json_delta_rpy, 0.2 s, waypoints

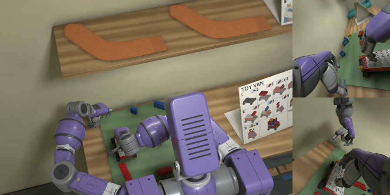R 456 191 885, 8 0 -100, 100 1 8, 40, tips 15 19 124, 24 75 125, 7 74 126, -10 40 67. L 588 244 892, 0 0 -100, -50 86 0, 25, tips 16 -19 107, 16 -75 108, 6 -43 74, -10 -40 66. Base. Camera -371 313 2361, 57 -16 -81, -28 -96 0

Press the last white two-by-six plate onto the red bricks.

{"right": {"position": {"x": 0.1, "y": 0.0, "z": -3.0}, "rotation": {"roll": 0.0, "pitch": -0.5, "yaw": 0.0}, "thumb": {"thumb_x": 0.1, "thumb_y": -0.1, "thumb_z": 0.0}, "index": {"index_x": 0.0, "index_y": 0.1, "index_z": 0.0}, "middle": {"middle_x": 0.0, "middle_y": 0.3, "middle_z": 0.3}, "ring": {"ring_x": 0.0, "ring_y": 0.7, "ring_z": -0.5}}, "left": {"position": {"x": -0.7, "y": -0.5, "z": -0.5}, "rotation": {"roll": 0.1, "pitch": -0.1, "yaw": -0.1}, "grip": 0.27, "thumb": {"thumb_x": 0.0, "thumb_y": 0.1, "thumb_z": 0.0}, "index": {"index_x": -0.2, "index_y": 0.1, "index_z": 0.0}, "middle": {"middle_x": 0.0, "middle_y": -0.4, "middle_z": -0.2}, "ring": {"ring_x": 0.0, "ring_y": 0.0, "ring_z": 0.4}}}
